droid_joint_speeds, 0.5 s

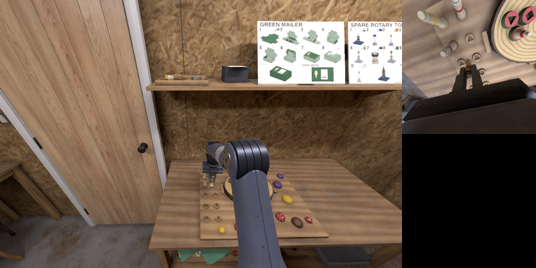R joints -8 46 69 0 64 12, 587 79 139, 0 0 -100, -7 -100 0, 14. Torso joints 508. Base. Camera 32 153 760, 87 -1 -49, -1 -100 0

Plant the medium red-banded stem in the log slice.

[0.27, 0.08, -0.28, 0.01, 0.21, -0.92, 1.00, 0.000, 0.000, 0.000, 0.000]
